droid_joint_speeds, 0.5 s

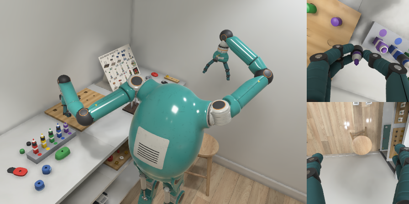R joints 115 51 -52 99 119 -115 -6, 361 -89 1233, 0 0 -100, 0 100 0, 126, tips 0 -75 146, 12 74 147, -12 74 147. L joints -58 23 80 107 -103 103 143, -171 615 917, 4 -1 -100, -91 -42 -3, 14, tips 0 16 145, 12 -15 146, -12 -15 146. Torso joints 475. Base. Camera -1047 -434 1896, 74 39 -55, 52 -85 9

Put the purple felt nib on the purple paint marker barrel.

[0.00, 0.00, 0.00, 0.00, 0.00, 0.00, 0.00, 0.00, 0.000, 0.000, 0.000, 0.000, 0.000, 0.000, 0.000, 0.000, 0.000, -0.05, -0.23, 0.08, -0.06, -0.03, -0.02, 0.01, 1.00, 0.000, 0.000, 0.000, 0.000, 0.000, 0.000, 0.000, 0.000, 0.000, 0.000, 0.000, 0.000, 0.000]
